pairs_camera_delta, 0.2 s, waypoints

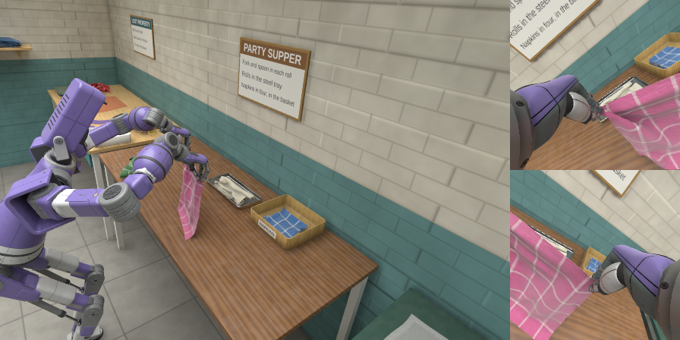R -229 28 1297, 6 85 53, 86 -32 41, 0, tips 12 41 125, 19 50 125, 4 53 127, -12 47 121. L -339 -99 1523, 6 83 55, -83 35 -44, 0, tips 14 -49 123, 22 -54 127, 3 -46 125, -13 -47 121. Base. Camera 937, 7 -88 -46

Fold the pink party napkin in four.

R: position x=+28 y=+1 z=+13 rotation rx=-0.1 ry=+0.1 rz=+0.1 grip=+1 thumb thumb_x=+5 thumb_y=+25 thumb_z=-10 index index_x=+1 index_y=-15 index_z=-6 middle middle_x=+1 middle_y=-10 middle_z=-6 ring ring_x=+0 ring_y=+1 ring_z=+0 | L: position x=+36 y=-2 z=+17 rotation rx=-0.9 ry=+0.8 rz=+1.3 thumb thumb_x=+4 thumb_y=-17 thumb_z=-8 index index_x=-2 index_y=+16 index_z=-6 middle middle_x=+1 middle_y=+6 middle_z=-3 ring ring_x=+0 ring_y=-1 ring_z=+0 | base forward=+0 left=+0 turn_left=+0.0
